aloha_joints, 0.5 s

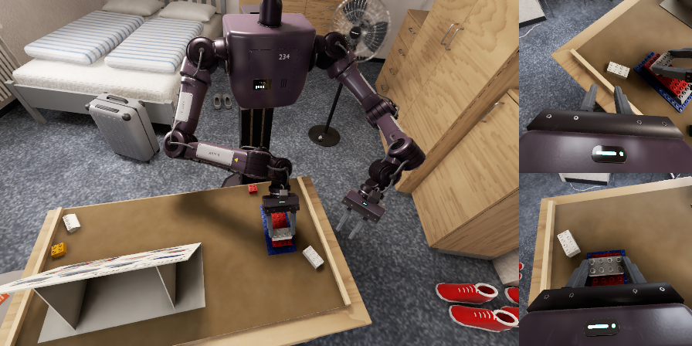R joints 42 24 -57 99 -49 -75 -70, 571 -43 71, 67 -3 -74, -5 -100 0, 62. L joints 47 38 -37 85 -69 -18 -122, 625 140 119, 41 -49 -77, -77 -64 1, 32. Torso joints 733. Base. Camera 888 -215 781, -62 16 -77, 20 98 5
[0.822, 0.670, -0.649, 1.478, -1.196, -0.312, -2.128, 0.29, 0.733, 0.427, -1.003, 1.731, -0.857, -1.302, -1.227, 0.57, 0.733, 0.000, 0.000, 0.000]

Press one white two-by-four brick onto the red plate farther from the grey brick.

[0.820, 0.673, -0.648, 1.484, -1.196, -0.312, -2.125, 0.29, 0.714, 0.416, -0.964, 1.741, -0.893, -1.314, -1.225, 0.48, 0.733, 0.000, 0.000, 0.000]
